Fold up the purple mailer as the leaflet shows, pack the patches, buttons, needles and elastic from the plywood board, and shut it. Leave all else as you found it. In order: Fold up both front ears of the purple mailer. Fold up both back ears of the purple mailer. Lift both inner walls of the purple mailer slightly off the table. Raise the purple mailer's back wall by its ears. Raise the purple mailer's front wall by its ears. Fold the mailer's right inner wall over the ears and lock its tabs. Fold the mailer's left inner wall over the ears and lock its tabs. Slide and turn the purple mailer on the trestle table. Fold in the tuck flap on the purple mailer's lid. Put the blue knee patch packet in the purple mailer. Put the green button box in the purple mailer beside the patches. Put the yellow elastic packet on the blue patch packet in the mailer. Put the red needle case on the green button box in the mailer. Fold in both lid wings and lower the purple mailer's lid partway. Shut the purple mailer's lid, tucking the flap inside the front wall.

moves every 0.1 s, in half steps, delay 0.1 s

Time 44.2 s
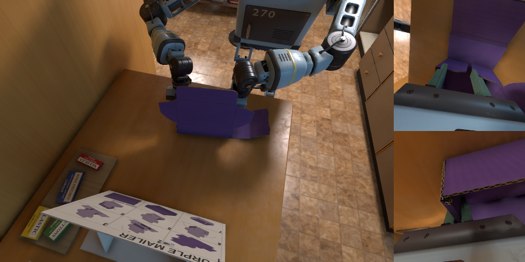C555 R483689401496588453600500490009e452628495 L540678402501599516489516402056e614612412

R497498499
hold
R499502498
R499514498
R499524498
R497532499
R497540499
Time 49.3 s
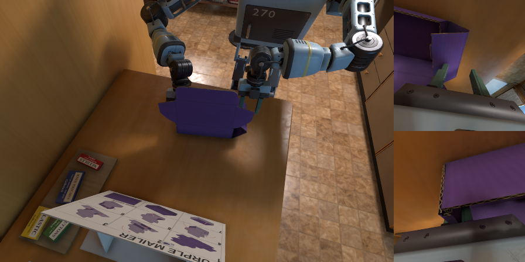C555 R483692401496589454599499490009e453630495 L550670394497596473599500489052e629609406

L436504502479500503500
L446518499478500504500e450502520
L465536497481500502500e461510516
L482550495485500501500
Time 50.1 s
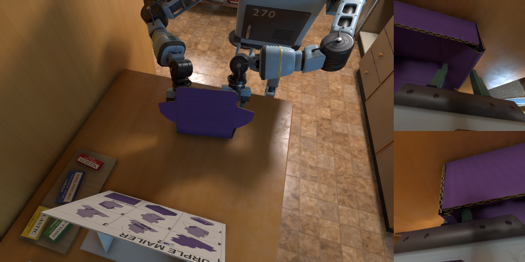C555 R483692401496589454599500490009e453630494 L537683394495588453599500489052e614614412

L507534497
hold
hold
hold
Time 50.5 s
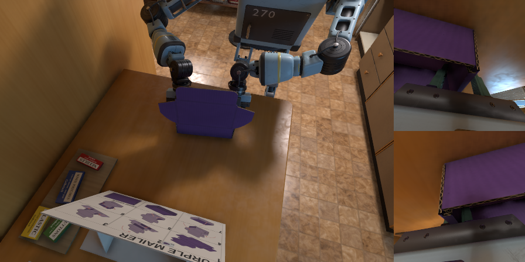C555 R483692401496589454600500490009e453630494 L538689394494588453599501489052e614619413

L499502498502500499460
L499502498502500499460
L499502498500500500462
L499502498
hold
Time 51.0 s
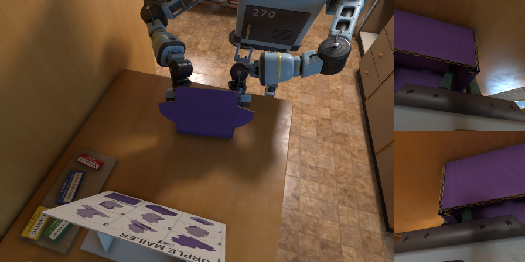C555 R483692401497589454600499491009e453630495 L537689394494588454599501489019e614619413

L499502498501500497497
hold
L497502499500502500500
L497502499
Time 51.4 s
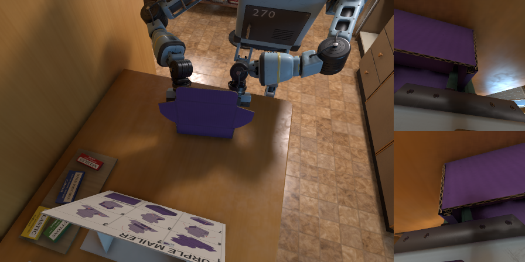C555 R483692400496589454600499490009e453630494 L538689394495588453599500489009e614619413

L497500499
L497498499e499492498
Le499490498
L497504499
L497516499
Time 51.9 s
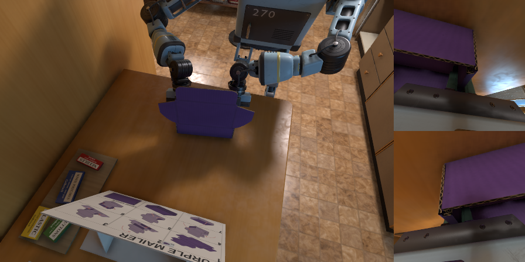C555 R483692400496589454600499490009e453630495 L538689394495588453599500489009e614617413

L497524499
L497532499
L497538499
L497540499
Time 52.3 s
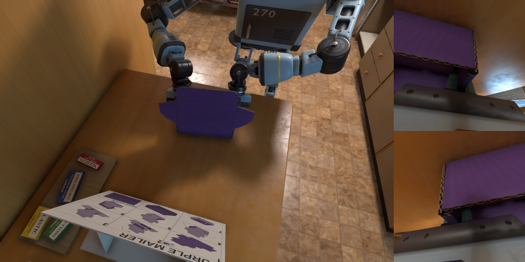C555 R483692400496589454600500490009e453630494 L538690394495588453599500489010e614618414

L497538499
L499540498
L499540498
hold
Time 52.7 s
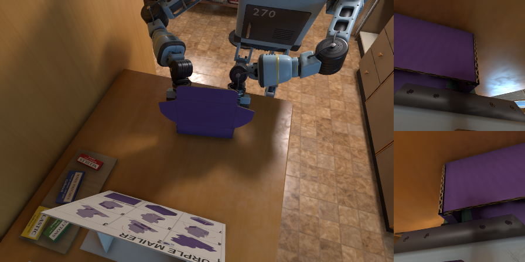C555 R483692400496589454600500490009e453630494 L538692394495588453599500489010e613620414

R495516498 L498528496
R489506496 L498510496
R487502495 L498502496
L498500496
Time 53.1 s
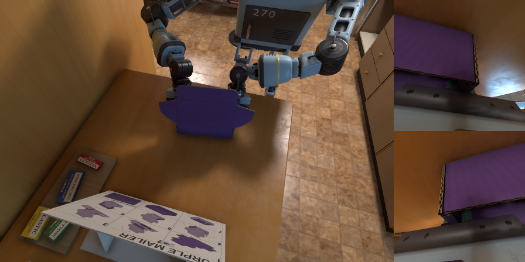C555 R483692400496589454600500490009e453630494 L538692394495589455599500489010e614620414

hold
R494502501
hold
B500499502
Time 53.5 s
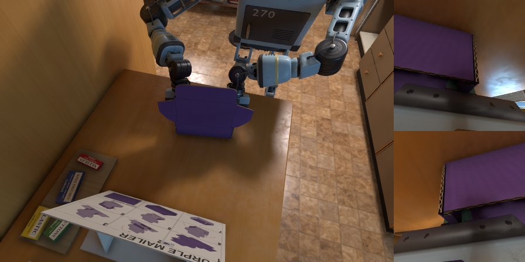C555 R482692400496588453600499491009e452630495 L537692394495589454599500489010e613620414

B499497506
B499493512
B499489519
R493504499 B499484526
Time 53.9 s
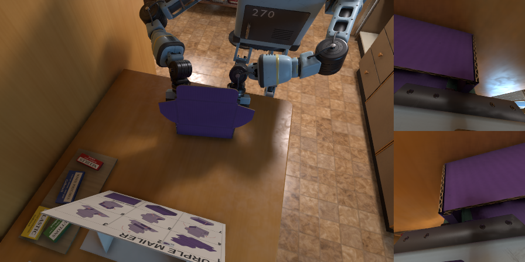C555 R483692399497588453600499492009e451630493 L538692394496589454600500491009e614620415

B499481532
B498478537
B498475542
B498471547
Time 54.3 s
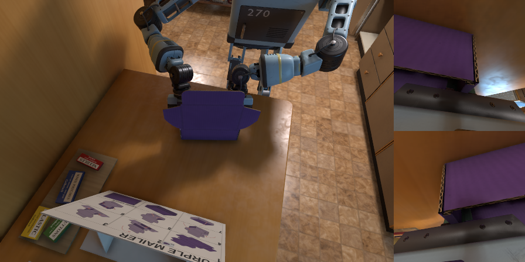C555 R487692392501588453600499502009e447630482 L542692392500589454600500500009e615620420

B498469551
B498467554
B498465557
B498464560
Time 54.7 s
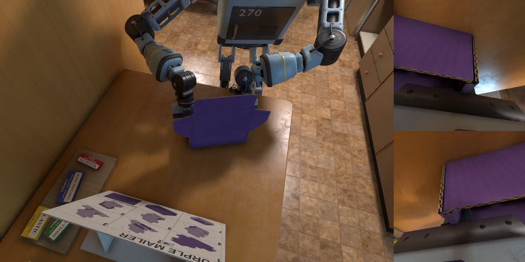C555 R494692381508588454599499517009e440630465 L549692390507589454599500516009e617620429

B498462563
B499462563
B499462563
B498462564
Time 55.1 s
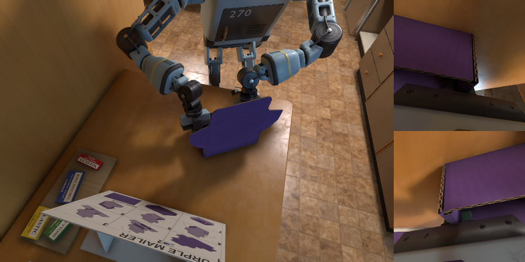C555 R505692370517588456594499535009e437630442 L557692388516589456594500534009e617620439

B498462563
B498463561
B498464558
B498467555
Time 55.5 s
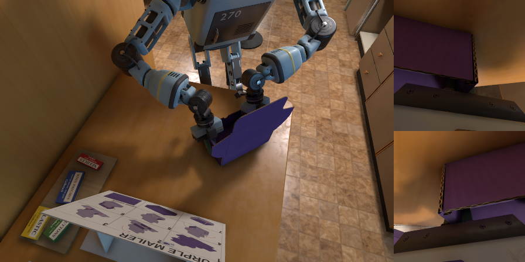C555 R518692360525588460585499552009e438630418 L566692389524589460586500551010e615620450

B498469552
B498471548
B498474544
B499477538
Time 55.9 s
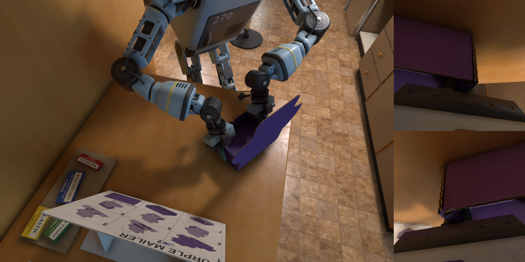C555 R531692354531588465576499565009e442630398 L573692390530589464577500564010e612620459

B499480533
B499484527
B499488521
B499491514
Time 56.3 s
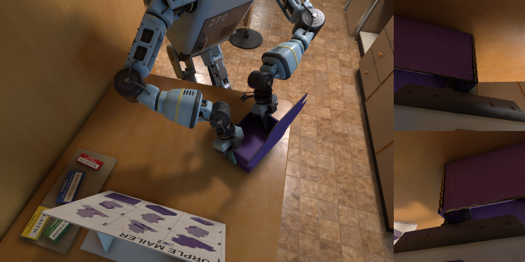C555 R539692351534588468569499573009e446630386 L578692391533589468570500572010e609620464

B499495508
hold
hold
hold
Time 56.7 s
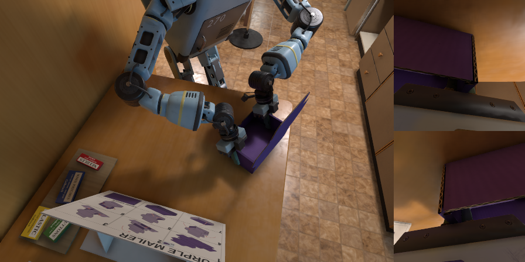C555 R541692351535588469567499575009e448630383 L579692392534589469568500574010e608620465

R491474509500500500540 L502502499500500500500
R480444518500500500540
R471414527499498498534 L502502499
R469404533500496500500 L502504499
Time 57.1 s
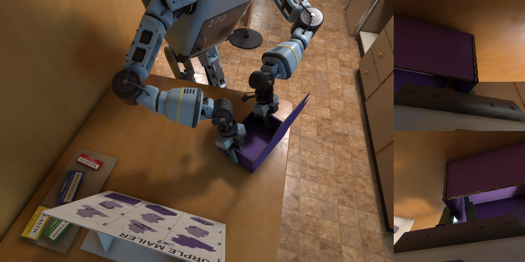C555 R539686353535588469567500574031e445627383 L579692392534589469568500574009e608620465

R482402527501480502500
R498406519501462502500 L504506498
R511416510501450502500
R520422504501444502500 L504508498
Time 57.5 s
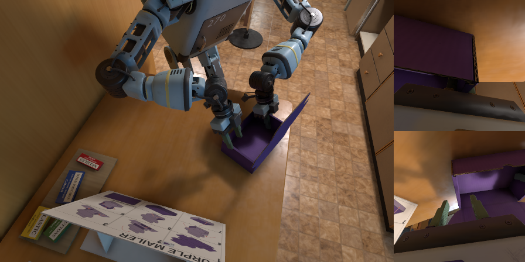C555 R535665358539588474555501583050e437617383 L579692392533589469568500574009e608620465

R523426502504442503500
R523426502504440503500e529478482 L505508497
R521428501501440502500e531476481 L505510497
R518426500501440502500e542484480
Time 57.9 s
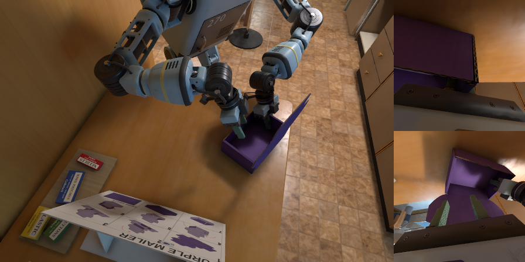C555 R539649359544590493515500599050e441612380 L579692392533589469568500573009e608620465

R519428502501442502500e550486479 L507512497
R522428500501442502500
R533430495501442502500 L506514495
R548434488501444502500
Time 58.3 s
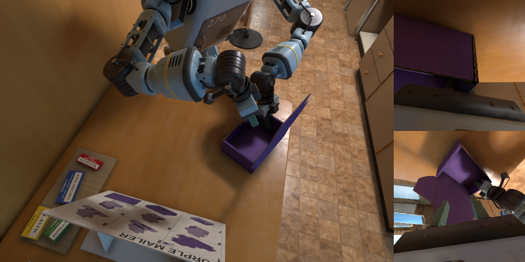C555 R543632360541590513471500596050e451608375 L579692392533589469568500573009e608620465

R567444479501448502500 L508516494496500497500
R585456473499452503500
R586480472498460501500
R576508473498470501500 L509518496
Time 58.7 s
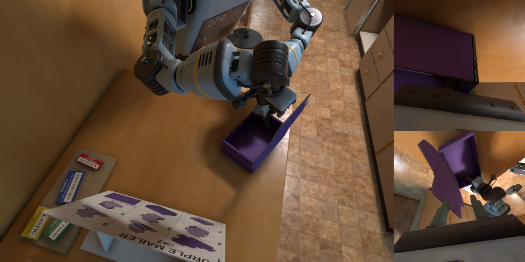C555 R557619356532590529436498577050e477601372 L579692392533589469568500573009e608620465

R543540479498484501500 L511520495
R515564490
R501572493e484530499
R499564494 L510522493
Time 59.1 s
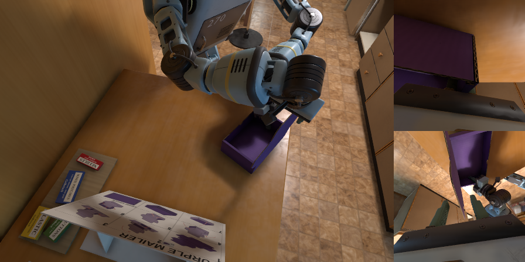C555 R567626353527591533425498566050e490601373 L579692392533589469568500573009e608621465

R501538497500500500500
R503516496
hold
hold
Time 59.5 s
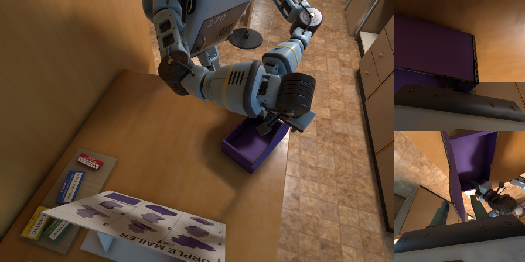C555 R567634353527591533425498566050e489605373 L579692391533589469568501573009e607620465

hold
hold
R502502495
R501504493
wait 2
R503502496
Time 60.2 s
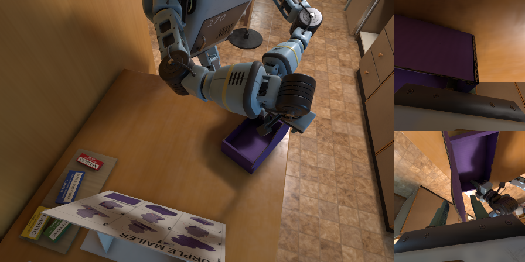C555 R567634353527591532425498566050e489605373 L579692391533589469568500573009e607620465

hold
R503502496500500500460
R503502496500500500460
R501502497500500500460
R501502497500500500468
hold
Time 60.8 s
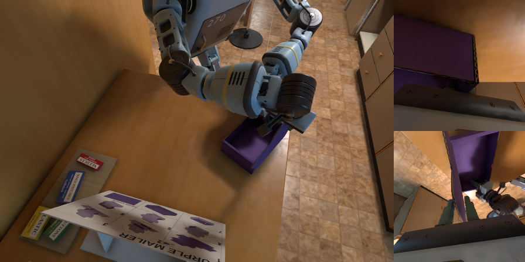C555 R567634353527591532425499566017e489605373 L579692391533589469568500573009e607620465

hold
R503504496498500496500
R502504495489500487500
R500504496482498480500
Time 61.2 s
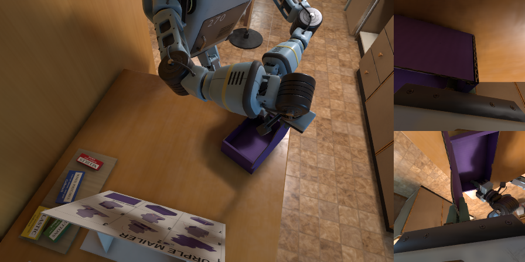C555 R567634353528591531426500567002e488605373 L579692391533589469568500573009e607620465

R501506497476498474500
R500506496473498471500
R502508495471498467500
R504510494468498465500
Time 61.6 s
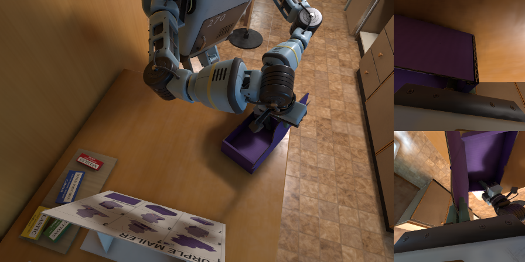C555 R567634353544588517428523565002e476610373 L579692391533589469568500573009e607620465

R501512493467498463500
R501514493466498461500
R503516492463498460500e424528523 L510522497
R503516492463498460500e430526525
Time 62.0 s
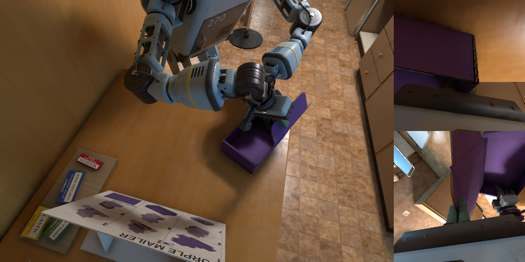C555 R567635353567575496439557555002e460617375 L579692391533589469568500573009e607620465

R502518490464498462500
R504518489464498462500 L510522497
R504520489464498462500
R504520489464498462500
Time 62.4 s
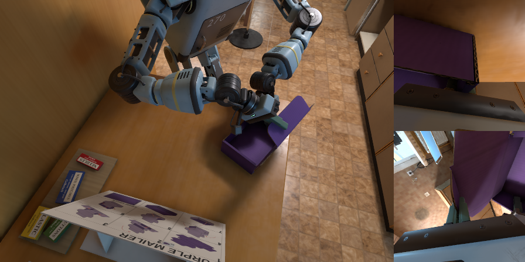C555 R568637352586547479462585535002e446623381 L579692391533589469568500573009e607620465

R506520490467498463500
R506520490468496465500
R506520490469496468500
R507520492469496468500
